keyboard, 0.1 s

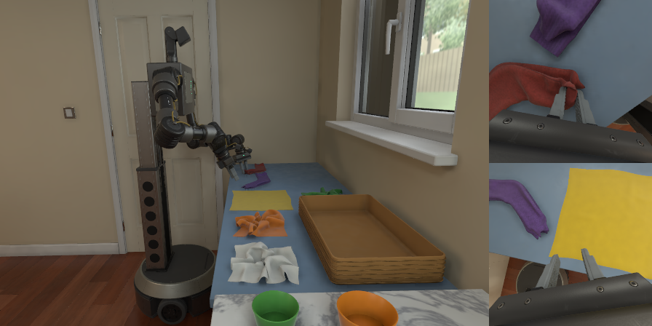R -59 401 1452, 40 90 17, 40 -1 -92, 42. L -6 482 1873, 20 98 -5, -83 15 -53, 18. Base. Camera 1299, 0 22 98, 100 2 0

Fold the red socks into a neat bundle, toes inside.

L> x1
